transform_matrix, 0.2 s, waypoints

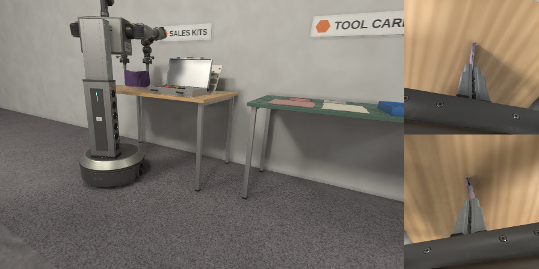R 568 -165 985, 0 0 -100, -96 27 0, 2. L 648 124 984, -1 1 -100, 96 -27 -1, 2. Base. Camera -1816 -971 1007, 96 8 -28, 9 -100 4
right matrix: -0.273 -0.962 -0.002 0.568 -0.962 0.273 0.004 -0.165 -0.003 0.003 -1.000 0.985; gripper: 0.002
left matrix: 0.274 0.962 -0.006 0.648 0.962 -0.274 0.007 0.124 0.005 -0.008 -1.000 0.984; gripper: 0.002
base: 0.000 0.000 0.000

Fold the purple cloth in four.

right matrix: -0.339 -0.941 -0.002 0.527 -0.941 0.339 0.004 -0.159 -0.003 0.004 -1.000 0.965; gripper: 0.005
left matrix: 0.340 0.940 -0.001 0.628 0.940 -0.340 -0.002 0.123 -0.002 0.000 -1.000 0.964; gripper: 0.000
